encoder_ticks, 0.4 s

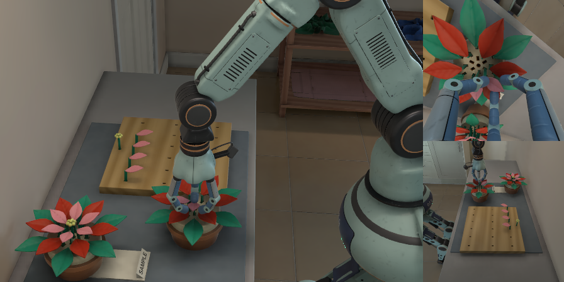R joints -13 18 115 -2 38 -77, 406 101 138, 1 1 -100, -4 100 1, 24, tips 0 -17 143, 18 11 145, -18 12 145. Torso joints 254. Base. Camera 318 1021 976, 5 -81 -59, -100 -7 2
1899,2251,3356,2023,2481,1167,24,0,-17,143,18,11,145,-18,12,145,254,0,0,2048

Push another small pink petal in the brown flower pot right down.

1926,2254,3364,2090,2465,1088,26,0,-20,145,18,12,145,-18,12,145,254,0,0,2048
